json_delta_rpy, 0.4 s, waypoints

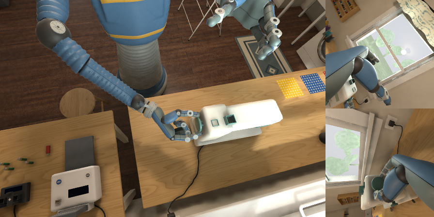R 857 179 1006, 14 97 20, 87 -2 -48, 42, tips 25 28 197, 26 119 199, 11 72 101, -19 69 90. L 689 272 1386, 79 -61 5, -61 -79 0, 154, tips 26 17 196, 37 -167 199, 7 -168 200, -22 -169 194. Camera 998 -55 1722, -33 12 -94, 22 97 5

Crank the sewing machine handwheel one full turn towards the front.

{"right": {"position": {"x": 1.8, "y": 0.3, "z": 2.1}, "rotation": {"roll": -3.0, "pitch": -28.9, "yaw": 1.1}, "grip": 0.17, "thumb": {"thumb_x": 4.7, "thumb_y": 14.8, "thumb_z": -1.0}, "index": {"index_x": 2.2, "index_y": -14.0, "index_z": -1.9}, "middle": {"middle_x": 0.0, "middle_y": -0.6, "middle_z": 0.3}, "ring": {"ring_x": 0.0, "ring_y": -0.4, "ring_z": 0.2}}, "left": {"position": {"x": -0.3, "y": 0.0, "z": 0.1}, "rotation": {"roll": 0.0, "pitch": -0.1, "yaw": 0.0}}}
